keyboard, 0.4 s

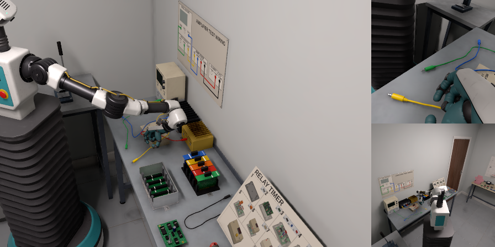R -146 1137 1390, -28 90 -33, -72 3 70, 12, tips 17 28 106, 18 66 108, 7 44 74, -9 40 65, -21 39 59. Base. Camera 1207, 2 58 81, 100 -3 0

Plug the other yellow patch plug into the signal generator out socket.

> a30 f31 s28 k1 q3 j4
